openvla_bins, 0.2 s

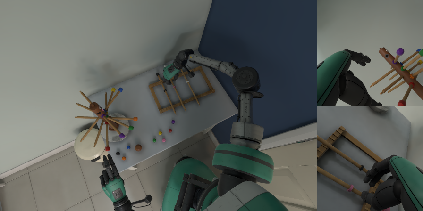R 81 -147 1120, 17 27 95, -91 41 5, 15, tips 15 32 124, 24 62 125, 6 61 125, -10 40 66, -21 39 60. L -198 245 775, -46 -63 63, 5 69 72, 96, tips 15 12 123, 23 -106 124, 6 -106 125, -10 -40 66, -22 -39 60. Base. Camera 1079, -1 -34 -94

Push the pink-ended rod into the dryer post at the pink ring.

131 132 143 128 128 128 40 128 128 128 128 128 128 128 128 128 128 128 128 128 128 128 128 128 128 128 128 128 255 128 128 128 128 128 128 128 128 128 128 128 128 128 128 128 128 128 128
